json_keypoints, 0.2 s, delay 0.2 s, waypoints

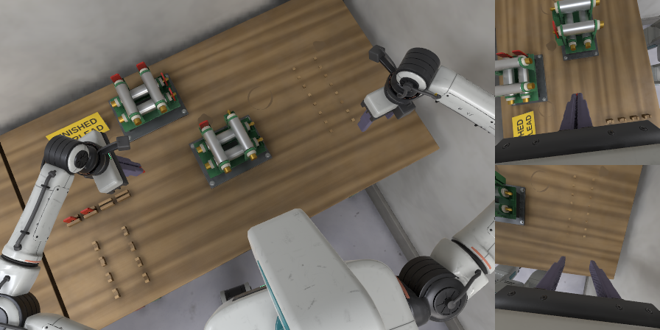R 420 -341 179, 0 0 -100, 15 -99 0, 60. L 499 247 130, 4 -26 -97, -99 -16 1, 3. Base. Camera 187 57 1128, 23 -7 -97, -32 -95 -1
{"right": {"points": [419.5, -340.4, 298.9, 413.3, -301.1, 178.9, 425.7, -380.2, 179.0]}, "left": {"points": [495.0, 277.6, 246.3, 488.0, 245.0, 130.4, 510.4, 248.6, 130.3]}, "base": [0.0, 0.0, 0.000]}

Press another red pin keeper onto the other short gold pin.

{"right": {"points": [419.3, -340.1, 299.1, 413.2, -301.0, 178.9, 425.5, -380.2, 179.2]}, "left": {"points": [523.0, 180.0, 275.6, 517.5, 148.8, 159.4, 537.3, 151.8, 159.4]}, "base": [-0.5, 0.0, 0.000]}
